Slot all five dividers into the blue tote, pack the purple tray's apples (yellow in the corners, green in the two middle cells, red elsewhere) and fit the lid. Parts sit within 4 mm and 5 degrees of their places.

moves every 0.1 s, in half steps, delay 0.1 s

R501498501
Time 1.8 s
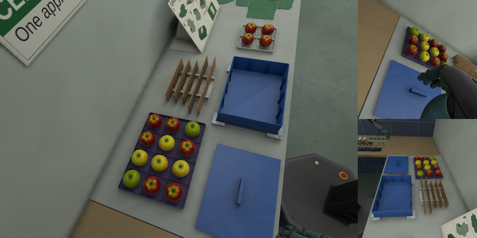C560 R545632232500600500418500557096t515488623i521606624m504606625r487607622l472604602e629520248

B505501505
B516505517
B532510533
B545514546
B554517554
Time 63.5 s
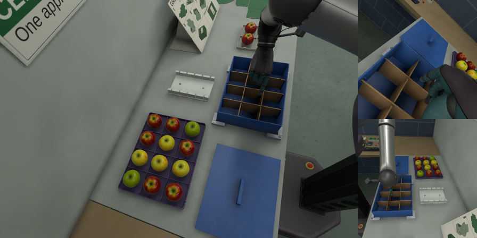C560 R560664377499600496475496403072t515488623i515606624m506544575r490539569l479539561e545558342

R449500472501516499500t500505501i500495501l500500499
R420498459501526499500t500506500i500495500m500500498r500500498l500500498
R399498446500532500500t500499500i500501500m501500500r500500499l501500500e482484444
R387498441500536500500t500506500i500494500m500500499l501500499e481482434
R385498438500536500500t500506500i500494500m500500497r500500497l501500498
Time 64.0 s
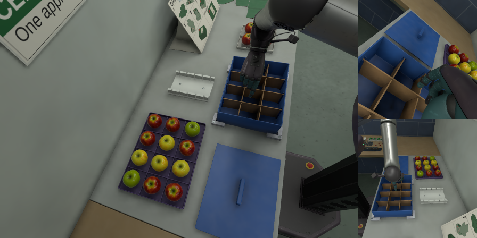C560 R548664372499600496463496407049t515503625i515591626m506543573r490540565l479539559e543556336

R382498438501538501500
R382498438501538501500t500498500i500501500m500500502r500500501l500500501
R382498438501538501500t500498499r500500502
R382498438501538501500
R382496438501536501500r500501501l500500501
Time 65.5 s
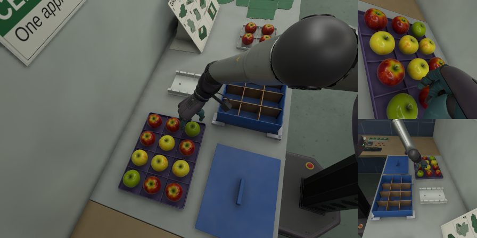C560 R488673340499600499410499456046t515505624i515589626m506543574r490540566l479539560e537556303

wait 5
R503498503
hold
hold
R503518503500502500500
R503536500t500503500i500498499
R503548500
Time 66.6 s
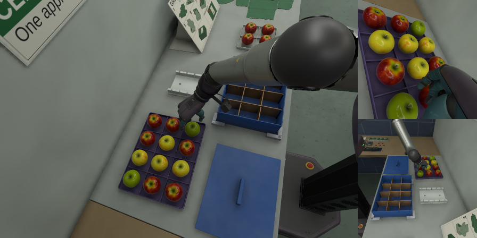C560 R488673340499600499410498457046t515505624i515589626m506543574r490540566l479539560e537557303

R503546500t500502501i500501500
R504532501t500501500i500499500
hold
hold
Rt500505500i500495500
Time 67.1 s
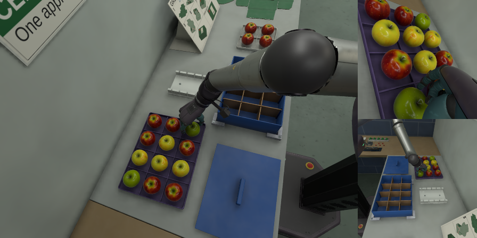C560 R488682340499600499410499457041t515508624i515586625m506543574r490540566l479539560e535563305

Ri500494500
R501498501t500505500i500494500
Rt500502500i500497500
Rt500507500i501493500m500500498r500500498l500500499
Rt500512499i501488499m500500497r500500497l501500497
Rt500513499i501487499m500500497
Rt501514499i501486499m500500497r500500497l501501497
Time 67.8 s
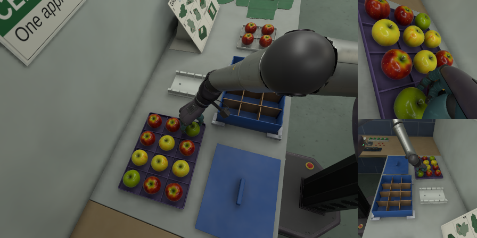C560 R488682340499600499410499457036t515512624i515582625m506544572r490540564l479539558e535563305

Rm500500497r500500497
Rm500500497l500500498
Rm500500497r500500497l500500498
hold
Rm500500497r500501497l500501498
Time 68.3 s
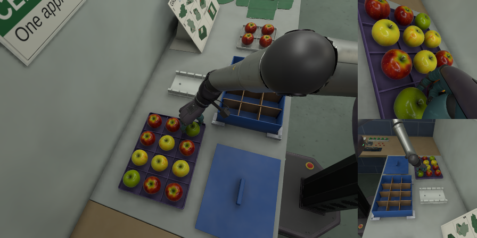C560 R488682340499600499410499457036t515512624i515581625m506544567r490540559l479540554e535563305

R503488500
R503466500m500500497r500501498l500501498
R506436503
R510404507
R529390519m500501499r499501499l500501499e528422485
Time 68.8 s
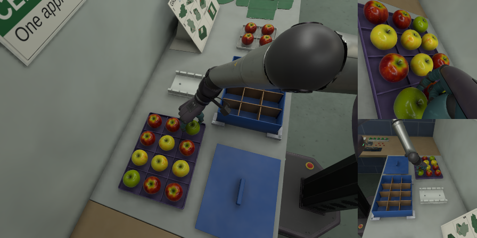C560 R488674340499600499410499457036t515512624i515581625m506544564r490541557l478541552e537556304

R554392536
R583416553
R601444565
R614472575
R618488579
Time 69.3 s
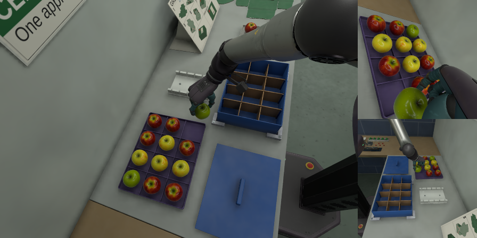C560 R503658351498600500410498457036t515512624i515581625m506545563r490542556l478542551e543543307

R621498579
R621500579e507506568
R623500578e507512571
R623502578
R623500578
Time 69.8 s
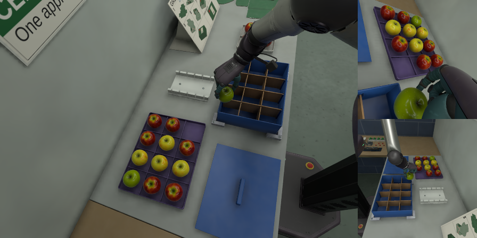C560 R528658367498600499410498457036t515512625i515581625m506545563r490542556l478542551e544544322

R623502578
R620500578
R618502576
R607500568501502499500
R588500555
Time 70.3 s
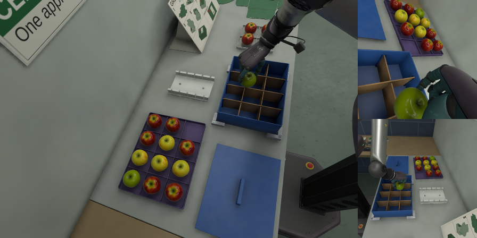C560 R549658381498600499410498457036t515512625i515581625m506545563r490542556l478542551e548547337

R560500536
R534500519
hold
R504498501
Rt502514499r500501499
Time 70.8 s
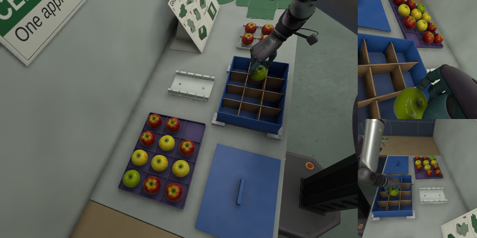C560 R559658388499600500409499458036t515512625i515581625m506545563r490542556l478542551e551549346

hold
hold
hold
R500498497
Re496504496
hold
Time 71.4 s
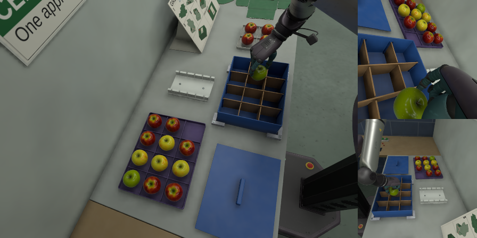C560 R559658388499600500409499458036t516512625i515581626m506545563r490543556l478542551e551549346

hold
hold
R503522497
R501548496
R500574497499498501500
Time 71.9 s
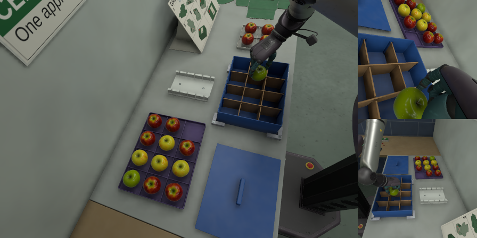C560 R559661387499600500409499458036t516512625i515581626m506545563r490543556l478542551e551552346

R500584500
R501580499
R503570500500500500500
R503552497
R501536499t500511499i501490499
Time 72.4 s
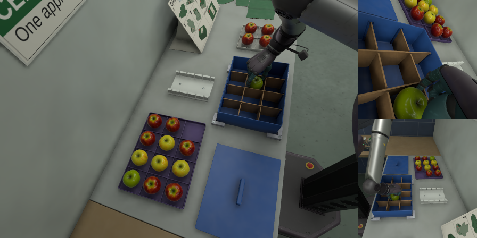C560 R559677387499600499409498458036t516512625i515581626m506545563r490543556l478542551e550563352

R501518499t500504500i500497500
Rt500499500i500501500
Rt500498500i500502500
Rt500498500
hold
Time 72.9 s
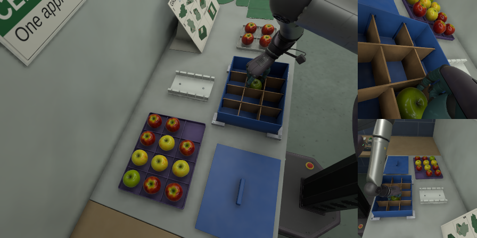C560 R559679388499600499409498458038t516510625i515582626m506545563r490543556l478542551e550565353

Ri500502500
hold
hold
R501474499t501498500i501503500e496486487
R499448496t501493500i501508500m500500501r500500501l500500501
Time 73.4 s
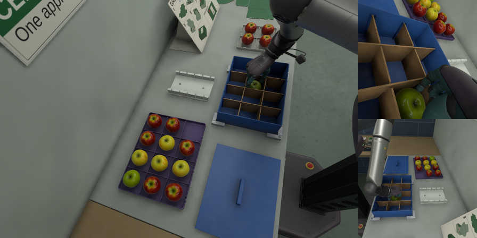C560 R559679388499600499409498458039t516510625i515583626m506545563r490543556l478542551e550564353

R484418490t500493500i501509500m500499505r500499504l500498504
R464406482t499496500i500504500m500500506r500497505l500499503
R430422468t499500500m500500506r500498506l501499504
R400450456i499499500m500500506r500500504
R380478445i499499500r500500504l501498504
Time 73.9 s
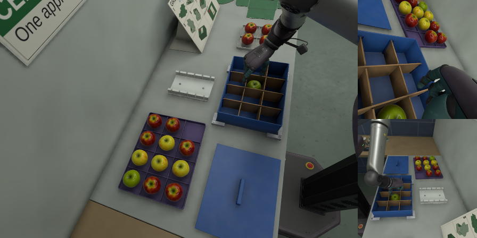C560 R549664383499600499409499458047t516504625i515590626m506544571r490540562l478540556e548552342

R371492441m500500503r500500502
R366498440i500499500r500500502l500499503e472492420
R366498440m500500501r500500502e474498421
R366500440
R369500439
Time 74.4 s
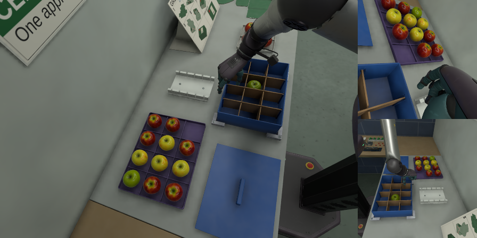C560 R522663371499600499410499457046t515505625i515589626m506544574r490540566l478539559e543550325

R369500442
R368500441
R368500441
R368500441
R369500442
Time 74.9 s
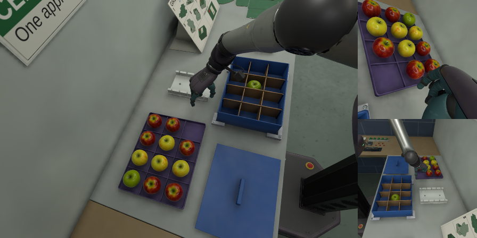C560 R497663360499600499410499457046t515505625i515589626m506544574r490540566l478539559e540551316

R369502442
R373514444
R385532446
R416546460
R450552477
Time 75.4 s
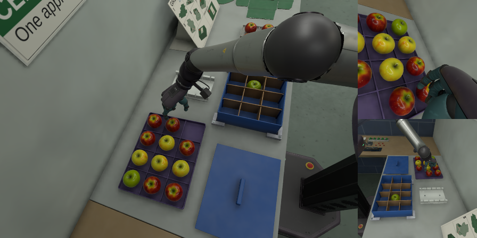C560 R470668347500600499410499457046t515505625i515589626m506544574r490540566l478539559e536561309

R480540492500500503500
hold
hold
hold
hold
hold
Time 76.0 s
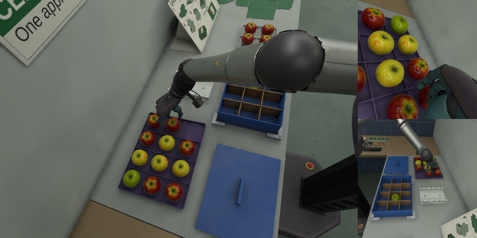C560 R467673346499600499410498457046t515505625i515589626m506544574r490540566l478539559e535566310

hold
R504498504
hold
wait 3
R504516501
R504534501t499503500i500497500
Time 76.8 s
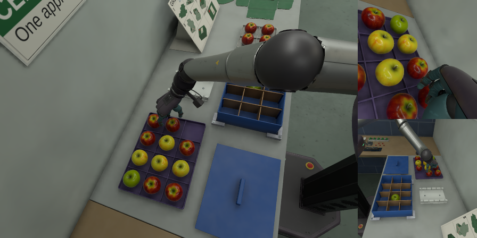C560 R467673347498600499410498457046t515505625i515589626m506544574r490540566l478539559e535566310

R504548501
R503548500
R501532499t500501500i500498500
R503516500t501506500i501493500m500500498r500500498l501500498
Rt501500500i500499500m500499500r500500499l501500500
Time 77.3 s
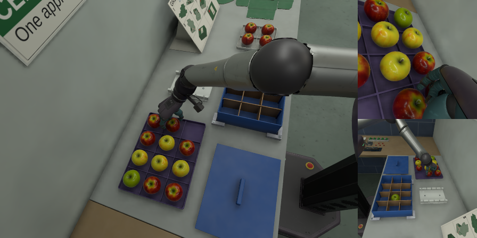C560 R467681347499600499410498457042t515508625i515585626m506544574r490540566l478539559e534572312

Rt500505500i500495500m500500499r500500499l500500499
Rt500509499i500491499m500500497r500500497l500500498
Rt500511499i501488499m500500497l501500497
Rt500513499i501487499m500500497r500500497l501501497
Rt500514499i501486499m500500497r500500497l501501498
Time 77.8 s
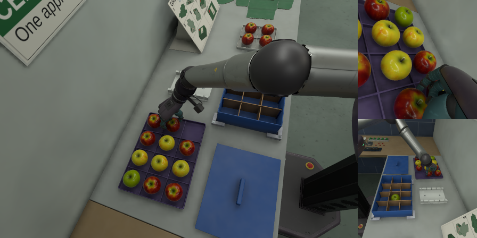C560 R467681347498600499410498457038t515510625i515582625m506544571r490540563l479539557e534572312

Rt501514499m500500497l500501498
Rm500500497r500500497l500500498
Rm500500497l500500498
Rm500500497r500501497l500501498
R503486500e498500493
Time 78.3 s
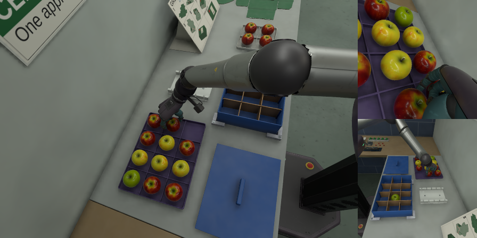C560 R467681347498600499410498457037t515510625i515581626m506544566r490540559l479540553e534572312

R503464500m500501498l500501499
R506432503
R513400507m500501498r500501499l500501499
R534386519
R564392537
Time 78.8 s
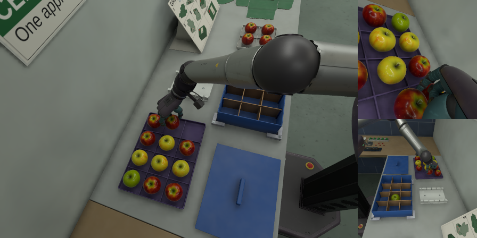C560 R468673347498600499410498457038t515510625i515581626m506545563r490541557l478541551e535566309

R593418554r499501499
R613450568
R624474573
R628490578
R630498576
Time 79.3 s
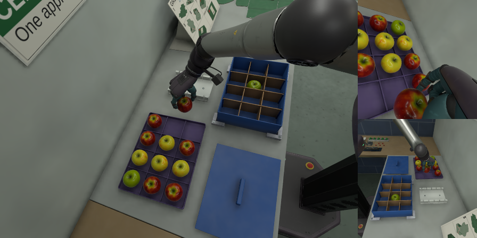C560 R487657359498600499410498457038t515510625i515581626m506545562r490542556l478542551e540550314

R630500576e512492554
R631500575
R630500576
R631500575
R630500576
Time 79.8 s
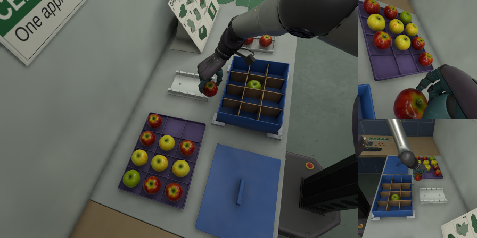C560 R513657375498600499410498457038t515510625i515581626m506545562r490542556l478542551e544548327

R631500575
R630502576
R631502575
R631500575501502499500
R630500573
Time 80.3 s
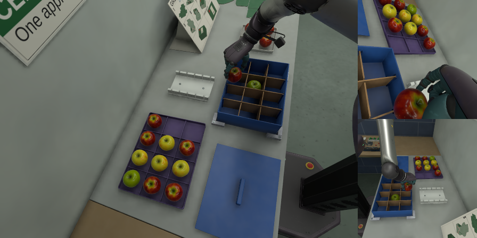C560 R540658391498600499410498457038t515510625i515581626m506545562r490542556l478542551e550550343

R627500573
R615500568e541530576
R595500554
R566498536
R536498518
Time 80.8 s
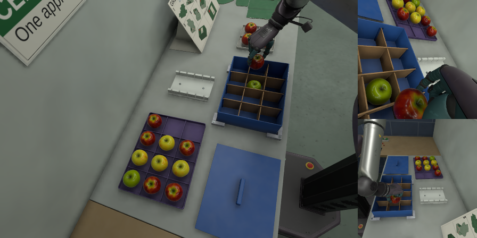C560 R561658404498600500409498458038t515510625i515581626m506545562r490542556l478542551e556554356

hold
hold
R501498499
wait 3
R501498496
R500498494
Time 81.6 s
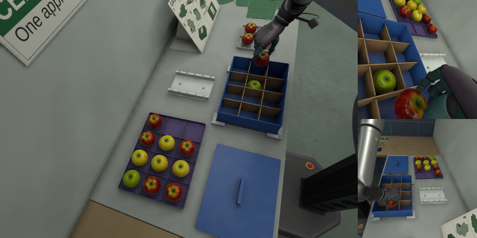C560 R566658406499600500409499458038t515510625i515581626m506545562r490542556l478542551e558555359

hold
Rt500514499r500501500
hold
hold
R499530499501498496500
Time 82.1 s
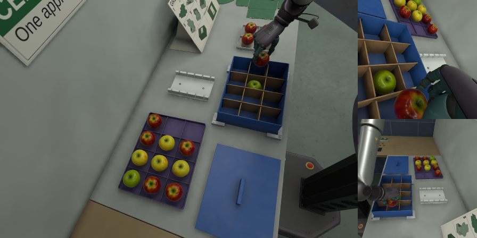C560 R566658406499600500409499458038t515510625i515581626m506545562r490543556l478542551e558555359

R496560496504498490500
R496588496
R497590497
R501576499
R501554499t500511499i501490499
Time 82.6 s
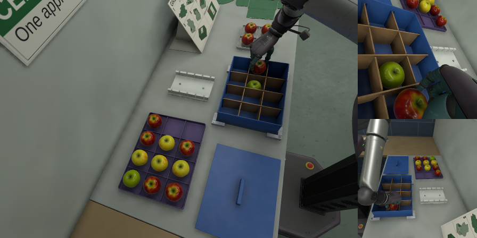C560 R565673406503600501410503457038t514510625i515581626m506545562r490543556l478542551e556565361

R503528497t500504500i500497500
Rt500499500i500501500
Rt500498500i500502500
R501498499t500498500
Rt500499500
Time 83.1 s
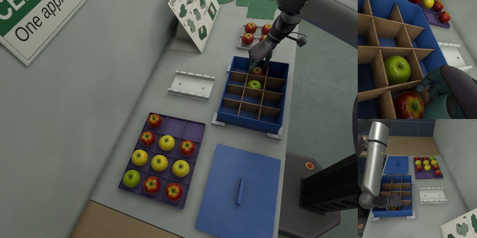C560 R565677406503600501410503457040t514509625i515583626m506545562r490543556l478542551e556567362

hold
hold
R501476499
R499452496t500497500i500505500m500499502r500499501l500499501
R484426482m500499506r500500503l500500503
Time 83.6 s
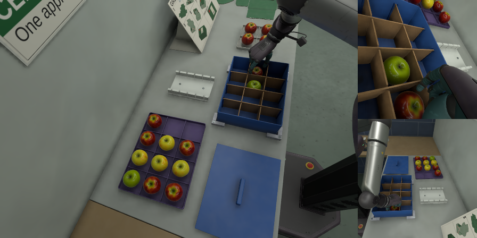C560 R565675406503600501410503457041t514508625i515584626m506545562r490543556l478542551e556567362

R466418461m500498507r500499504l500499504
R440434436499500501500t501499500m500499507r500497505l501498506
R421460415m500500506r500498506e458450411
R410482404l500500502
R405494399499500501500r500501503l500500502
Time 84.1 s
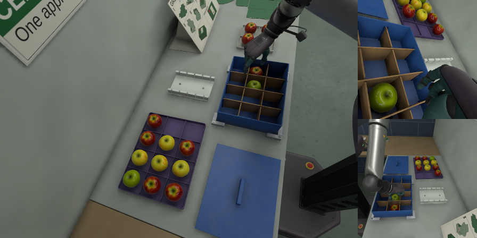C560 R553663394503600501410503457045t515505625i515588626m506543573r490540564l478540558e550553347

R404498398r500500502
R405500399m500500501
R405500399
R404500401500500503500
R405500399e483482411
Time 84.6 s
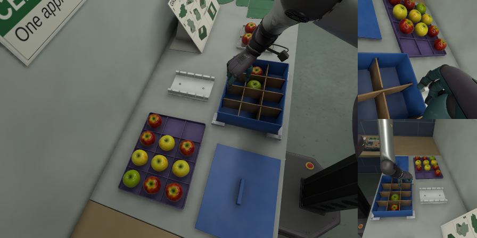C560 R533663373502600501410502457045t515505625i515588626m506543574r490540566l478540559e544547328

R404500401e486486414
R405500399499500501500e489488414
R405500399e493490421
R404500401e496492424
R404500401500500503500e499494426
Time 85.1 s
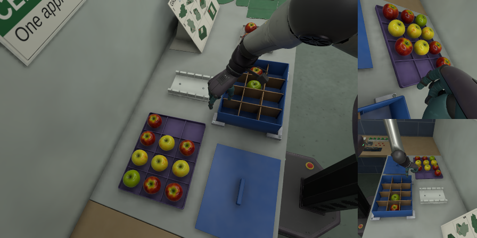C560 R513663352501600500410501457045t515505625i515588626m506543574r490540566l478540559e543544311

R404500401500500503500e499496429
R405500399499500504500e501500434
R405500399e499504438
R407504401e499510441
R410516406e494522449
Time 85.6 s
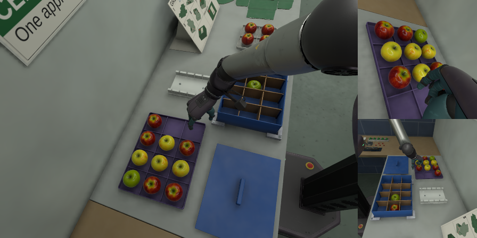C560 R495663333500600500410500457045t515505625i515588626m506543574r490540566l478540559e543544300

R418532415500500503500e488536458
R441546440e483546475
R467552465e481546488
R489538486499500501500
hold
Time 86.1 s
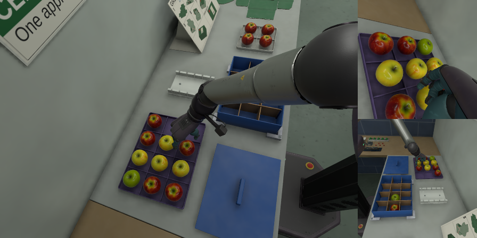C560 R481671319499600500410499457045t515505625i515588626m506543574r490540566l478540559e540551292

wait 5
R503498503
hold
hold
R503516503
R504536504t500503500i500497500
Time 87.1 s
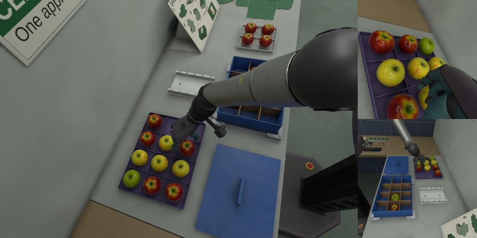C560 R481673319499600499410499457045t515505625i515588626m506543574r490540566l478540559e539553292

R504550504m500500499
R503548503i500498500m500501500
R501532501t500503500i500497500m500500499
Rt500499500i500501500m500500501
Rt500504500i500496500m500500499l501500500
